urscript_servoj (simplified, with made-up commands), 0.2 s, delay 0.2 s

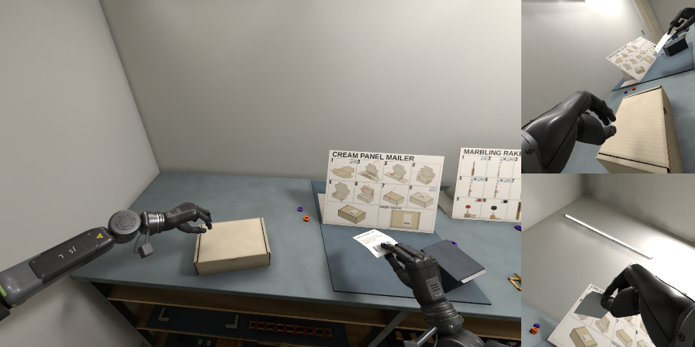R joints 19 79 -74 111 81 72 -23, 403 -336 179, 94 24 -26, 25 7 97, 0, tips 14 39 124, 17 50 124, 6 45 63, -10 42 56, -22 41 52. L joints 46 58 -61 95 -58 27 124, 508 179 136, 25 -45 -86, -54 67 -51, 5, tips 15 -37 125, 24 -57 126, 6 -57 125, -10 -40 66, -22 -39 59. Torso joints 381. Base. Head 0 35. Camera 79 -1 650, 82 0 -57, 0 -100 0
right: servoj([0.3234, 1.3847, -1.2891, 1.9296, 1.4201, 1.2532, -0.3998])
right: rq_move(255)
right: set_thumb([0.014, 0.039, 0.124])
right: set_index([0.017, 0.050, 0.124])
right: set_middle([0.006, 0.045, 0.063])
right: set_ring([-0.010, 0.042, 0.056])
right: set_little([-0.022, 0.041, 0.052])
left: servoj([0.8086, 1.0104, -1.0686, 1.6523, -1.0165, 0.4632, 2.1729])
left: rq_move(243)
left: set_thumb([0.015, -0.037, 0.125])
left: set_index([0.024, -0.057, 0.126])
left: set_middle([0.006, -0.057, 0.125])
left: set_ring([-0.010, -0.040, 0.066])
left: set_little([-0.022, -0.039, 0.059])
set_torso([0.381])
set_base([0.000, 0.000, 0.0000])
set_head([0.0005, 0.6092])

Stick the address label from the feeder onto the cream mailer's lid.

right: servoj([0.3581, 1.1255, -1.2472, 2.0343, 1.5472, 1.1366, -0.7862])
right: set_thumb([0.015, 0.047, 0.122])
right: set_index([0.018, 0.044, 0.122])
right: set_middle([0.006, 0.045, 0.064])
right: set_ring([-0.010, 0.043, 0.056])
right: set_little([-0.021, 0.041, 0.052])
left: servoj([0.8072, 1.0099, -1.0675, 1.6515, -1.0151, 0.4637, 2.1712])
left: rq_move(242)
left: set_little([-0.021, -0.039, 0.059])
set_base([0.000, 0.000, 0.0002])
